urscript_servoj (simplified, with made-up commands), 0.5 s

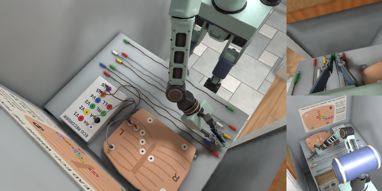R joints 10 57 23 98 59 41 40, 540 285 46, 2 80 -60, 100 1 4, 11. Torso joints 394. Base. Camera 800 171 828, -28 -28 -92, -61 79 -5
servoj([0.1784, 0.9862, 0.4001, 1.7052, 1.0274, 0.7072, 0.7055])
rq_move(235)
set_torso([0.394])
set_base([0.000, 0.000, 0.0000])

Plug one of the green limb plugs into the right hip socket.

servoj([0.0247, 0.7751, 0.2898, 1.6813, 0.7940, 0.7363, 0.8076])
rq_move(245)
